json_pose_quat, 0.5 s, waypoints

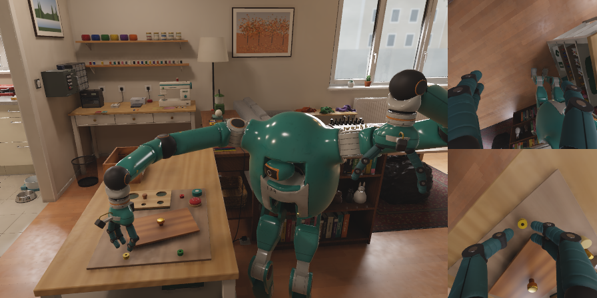R 637 -382 61, 1 -3 -100, -13 -99 2, 28, tips 0 -23 145, 12 22 147, -12 22 146. L 425 325 335, 0 0 -100, 0 -100 0, 126, tips 0 75 145, 12 -74 147, -12 -74 147. Base. Camera 1197 234 662, -85 -40 -34, -42 91 -1
{"right": {"position": [0.637, -0.382, 0.061], "rotation": [0.012, 0.998, -0.066, 0.004], "gripper": 0.028, "thumb": [0.000, -0.023, 0.145], "index": [0.012, 0.022, 0.147], "middle": [-0.012, 0.022, 0.146]}, "left": {"position": [0.425, 0.325, 0.335], "rotation": [0.001, 1.000, 0.000, 0.000], "gripper": 0.126, "thumb": [0.000, 0.075, 0.145], "index": [0.012, -0.074, 0.147], "middle": [-0.012, -0.074, 0.147]}, "base": [0.000, 0.000, 0.000]}

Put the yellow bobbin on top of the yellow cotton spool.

{"right": {"position": [0.637, -0.382, 0.023], "thumb": [0.000, -0.024, 0.145]}, "left": {"position": [0.426, 0.325, 0.335], "rotation": [0.000, 1.000, 0.001, 0.000]}}
